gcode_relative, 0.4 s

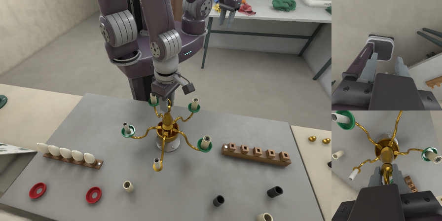R 310 -172 261, 0 -1 -100, -32 95 -1, 26. L 73 412 330, 0 0 -100, 100 -5 0, 42. Base. Camera 612 -390 670, -53 37 -76, 60 80 -3

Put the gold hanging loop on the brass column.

T1 G91 G1 X0.0 Y0.0 Z0.0 A-0.1 B0.0 C0.0 S48.1
